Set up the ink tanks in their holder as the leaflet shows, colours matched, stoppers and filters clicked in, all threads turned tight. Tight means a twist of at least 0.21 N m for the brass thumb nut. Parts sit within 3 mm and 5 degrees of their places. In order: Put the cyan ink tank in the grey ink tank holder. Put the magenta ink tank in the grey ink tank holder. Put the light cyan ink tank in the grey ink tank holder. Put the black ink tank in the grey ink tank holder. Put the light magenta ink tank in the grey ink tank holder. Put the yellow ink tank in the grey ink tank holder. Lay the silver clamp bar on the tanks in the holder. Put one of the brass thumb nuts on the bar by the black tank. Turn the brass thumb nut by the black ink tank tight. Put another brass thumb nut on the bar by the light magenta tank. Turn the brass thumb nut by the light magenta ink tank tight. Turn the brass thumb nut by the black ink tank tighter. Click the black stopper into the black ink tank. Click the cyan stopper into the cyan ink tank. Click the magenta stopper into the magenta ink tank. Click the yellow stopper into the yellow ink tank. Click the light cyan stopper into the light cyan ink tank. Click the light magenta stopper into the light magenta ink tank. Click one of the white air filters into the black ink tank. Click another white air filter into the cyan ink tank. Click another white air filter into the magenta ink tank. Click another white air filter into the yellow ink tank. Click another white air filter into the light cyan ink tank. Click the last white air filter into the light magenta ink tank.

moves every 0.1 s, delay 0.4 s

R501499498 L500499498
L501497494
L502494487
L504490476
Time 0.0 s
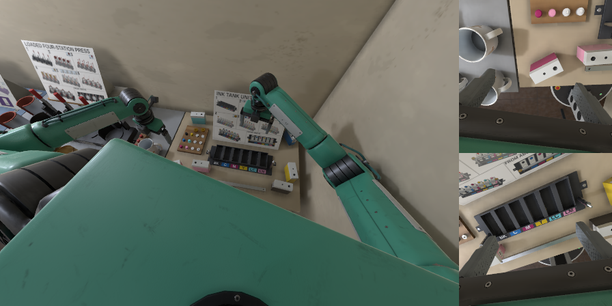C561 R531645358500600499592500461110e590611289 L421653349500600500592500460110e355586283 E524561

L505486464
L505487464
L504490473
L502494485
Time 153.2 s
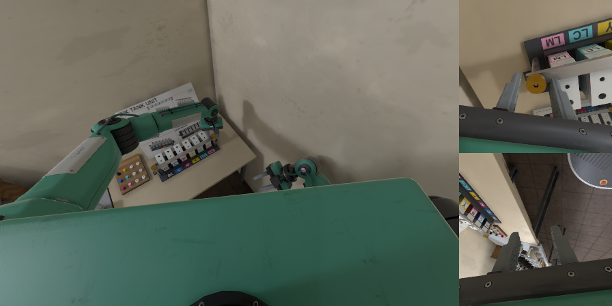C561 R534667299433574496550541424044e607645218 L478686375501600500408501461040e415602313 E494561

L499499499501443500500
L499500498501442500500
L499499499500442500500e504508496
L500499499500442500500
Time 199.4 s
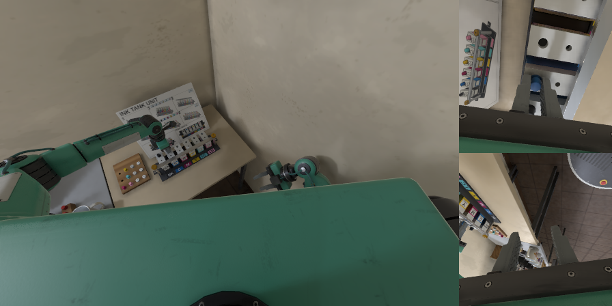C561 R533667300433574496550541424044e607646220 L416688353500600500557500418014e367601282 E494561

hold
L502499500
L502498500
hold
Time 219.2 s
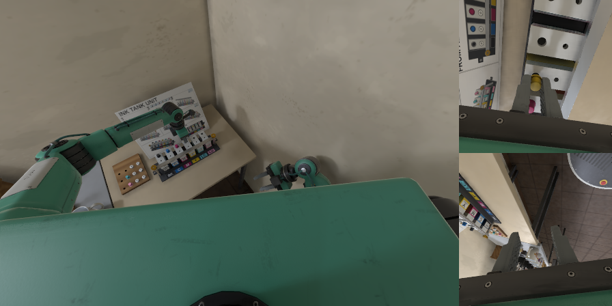C561 R534667299433574496550541424044e608645218 L438686366501600500558500418014e385605295 E494561

L500504499
L500505499
L500507499
L500510499
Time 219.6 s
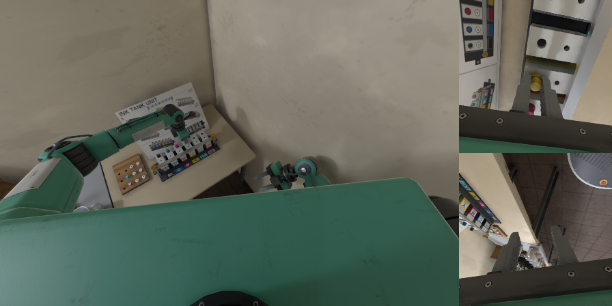C561 R534667299433574496550541424044e608645218 L438688367501600500558500418014e386606295 E494561

L500512499
L500514499
L500500501
L500500500
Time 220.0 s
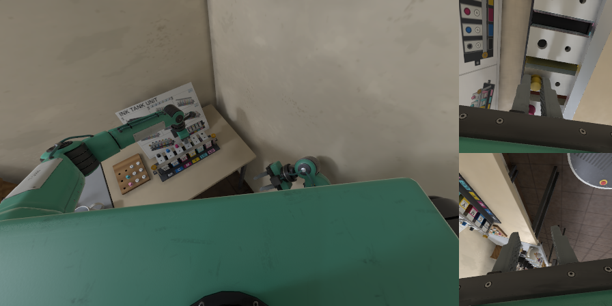C561 R534667300433574496550541424044e607645219 L438688368501600501558500418014e386607296 E494561

hold
hold
hold
hold
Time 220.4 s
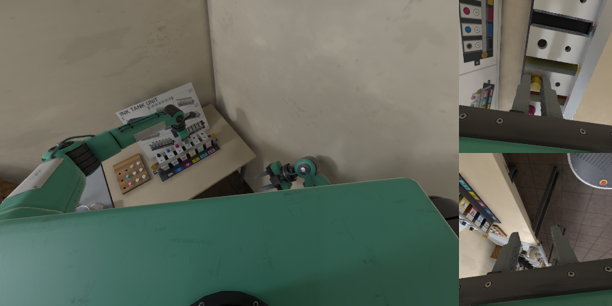C561 R534667300433574496550541424044e607646219 L438688367501600500558499418014e386607296 E494561

hold
L501499499
L501498499
hold
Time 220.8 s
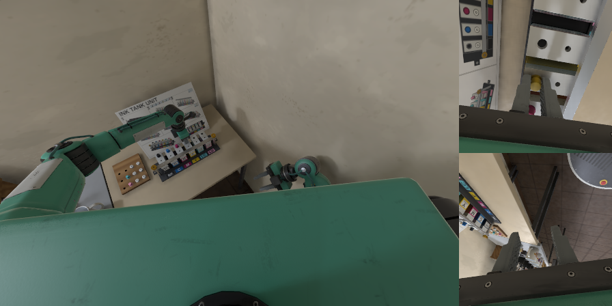C561 R534667299433574496550541424044e607645219 L438688367501600500558500418014e386607296 E494561

hold
L501498499500500500512
hold
hold
hold
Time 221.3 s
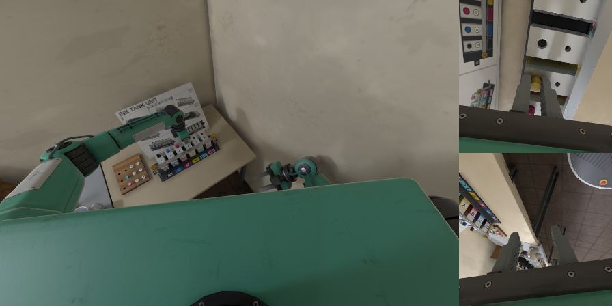C561 R534667299433574496550541424044e608645218 L438688366501600500558500418014e386607295 E494561

hold
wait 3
L500498499
L500489499
L498479499
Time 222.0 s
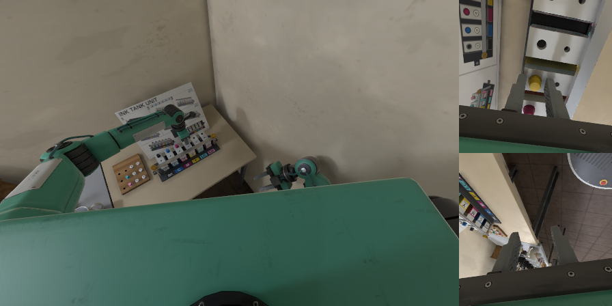C561 R534667299433574496550541424044e608645218 L439688367501600500558500418026e386606295 E494561

L488473496
L475474492
L459485487
L446497482
L441504477e466489469
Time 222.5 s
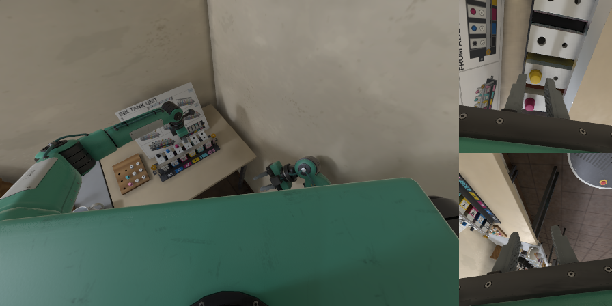C561 R534667299433574496550541424044e607645218 L436681366501600500558500418026e382603294 E494561

L440507475e467487466
L442510472
L444512469
L448514467
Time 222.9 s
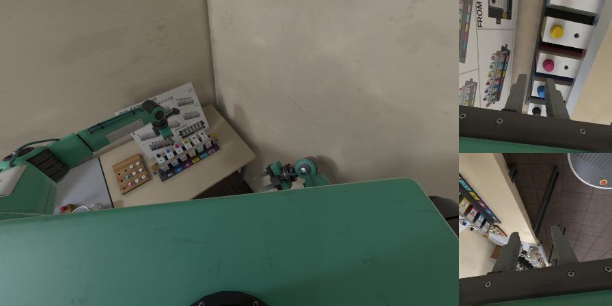C561 R534667299433574496550541424044e608645218 L415678359501600500558500418026e368598283 E494561

L449517465
L451520462
L454521461500500499500
L457523460
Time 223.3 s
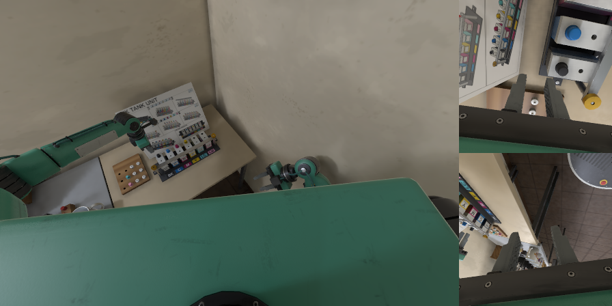C561 R534667299433574496550541424044e608645218 L391683346501600501558500418026e356595266 E494561

L462523462e490491477
L472517470
L482510480
L492505490
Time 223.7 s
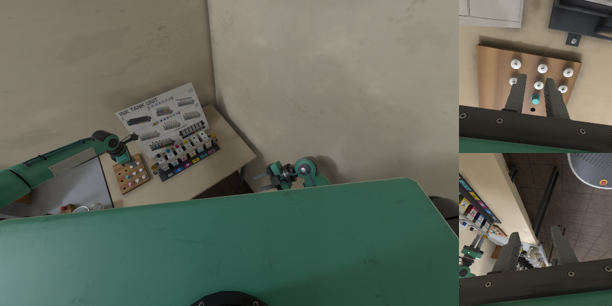C561 R534667299433574496550541424044e608645219 L370693329501600501558500418026e350591251 E494561

hold
hold
hold
L502504500
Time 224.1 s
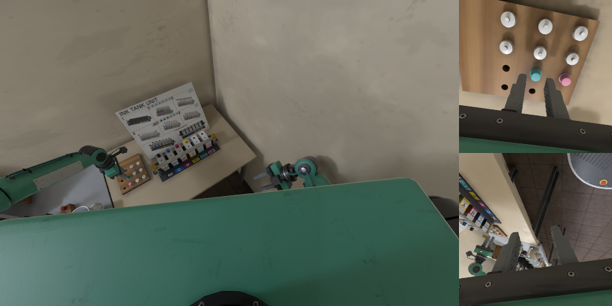C561 R534667299433574496550541424044e608645219 L361699319501600501558500418026e348589246 E494561

L502509500
L502511500499500501500
L502511499
L502510499500500500500
L501508499
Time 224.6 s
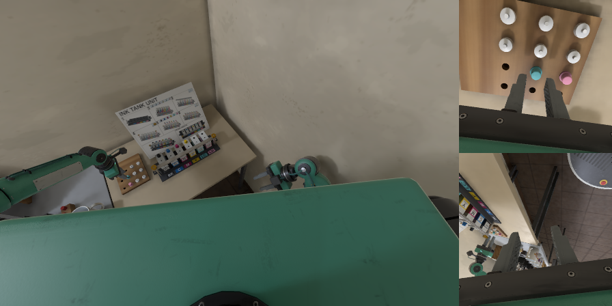C561 R534667299433574496550541424044e608645219 L361700320501600501558500418026e348590247 E494561

hold
hold
hold
hold
